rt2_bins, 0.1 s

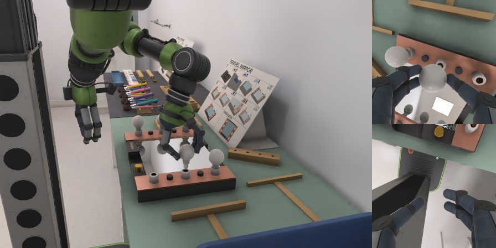R 55 -123 173, 0 0 -100, 34 -94 0, 31, tips 0 -24 145, 12 23 146, -12 23 146. L 308 -180 123, 26 4 -96, -95 -17 -26, 38, tips 0 27 145, 12 -28 146, -12 -28 147. Base. Camera 90 -908 505, 27 89 -37, 96 -28 3

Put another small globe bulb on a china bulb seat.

0 128 128 128 128 128 128 193 128 128 128 128 128 128 128 128 128 128 128 126 127 129 128 208 128 128 128 128 128 128 128 128 128 128 128 128
